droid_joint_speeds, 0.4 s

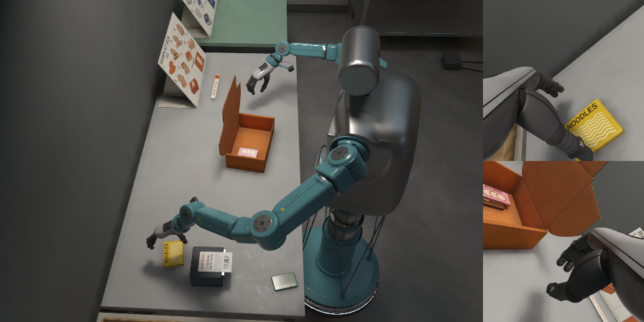R joints 34 59 -31 78 100 -53 -55, 516 -385 124, 12 13 -98, 68 71 18, 32, tips 15 24 125, 21 71 125, 4 71 125. L joints 63 54 -76 70 44 -47 57, 587 455 84, 1 1 -100, -91 -41 -1, 96, tips 15 11 123, 21 -104 125, 4 -106 126. Torso joints 366. Base. Camera 51 1148 1485, 22 -61 -76, -95 -32 -2

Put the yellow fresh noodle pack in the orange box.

[0.00, 0.00, 0.00, 0.00, 0.00, 0.00, 0.00, 0.66, 0.000, 0.000, 0.000, 0.000, 0.000, 0.000, 0.000, 0.000, 0.000, -0.14, -0.12, 0.00, -0.18, -0.12, 0.15, 0.09, 0.02, 0.000, -0.010, 0.002, 0.000, 0.010, 0.002, 0.000, 0.005, 0.000, 0.000, 0.000, 0.000, 0.000]
